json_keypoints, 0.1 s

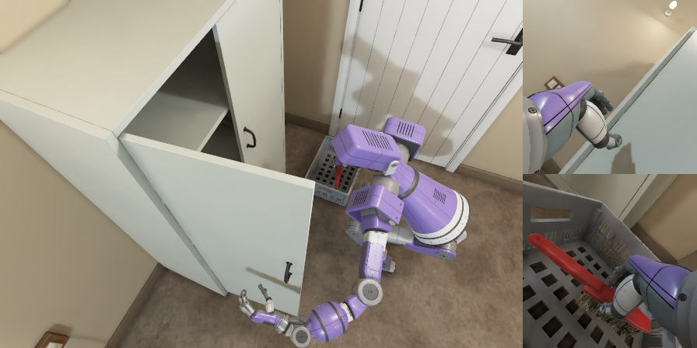R 420 -400 104, 1 -4 -100, 97 25 0, 30, tips 15 23 124, 21 68 125, 4 68 125, -12 67 121. L 480 675 780, 75 -66 3, -61 -71 -34, 50, tips 15 -14 124, 21 -79 125, 4 -80 125, -12 -80 122. Camera 255 871 1992, 28 -46 -84, -90 -43 -7
{"right": {"points": [418.8, -395.7, 223.7, 396.2, -406.2, 103.7, 444.3, -393.9, 103.9], "thumb": [15.5, 23.2, 124.2], "index": [21.5, 68.0, 124.9], "middle": [4.4, 67.7, 125.3], "ring": [-12.1, 66.6, 121.5]}, "left": {"points": [389.9, 754.0, 776.8, 458.3, 649.8, 767.9, 501.4, 699.7, 792.1], "thumb": [14.7, -14.2, 124.0], "index": [20.8, -79.4, 125.5], "middle": [4.3, -79.6, 125.3], "ring": [-12.2, -79.9, 121.8]}}

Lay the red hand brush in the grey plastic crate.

{"right": {"points": [418.8, -396.0, 197.7, 403.2, -405.4, 77.8, 437.1, -397.1, 77.8], "thumb": [16.3, 63.2, 107.2], "index": [20.4, 46.1, 116.9], "middle": [5.0, 54.5, 120.3], "ring": [-11.6, 59.0, 119.4]}, "left": {"points": [389.7, 754.1, 776.6, 458.2, 650.0, 767.8, 501.2, 699.7, 791.9], "thumb": [14.7, -14.5, 123.9], "index": [20.6, -79.3, 125.5], "ring": [-12.2, -79.7, 121.8]}}
